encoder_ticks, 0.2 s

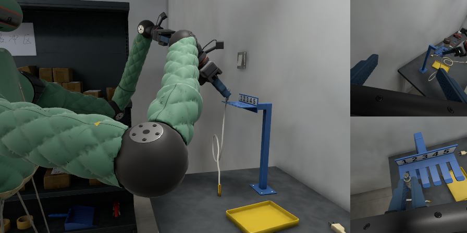R joints 82 35 -62 114 -128 97 -117, 812 -82 1131, 68 4 -73, 5 -100 -1, 10. L joints 59 48 -9 116 -97 77 -2, 735 324 1326, 69 -65 -31, -71 -69 -13, 110. Torso joints 576. Camera 511 -942 1223, 15 97 -19, 99 -16 0
2984,2452,1347,3348,589,3156,721,10,2717,2599,1948,3369,942,2928,2024,110,576

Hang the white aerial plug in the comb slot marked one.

2984,2448,1343,3330,584,3144,710,0,2717,2599,1948,3369,942,2928,2024,110,576
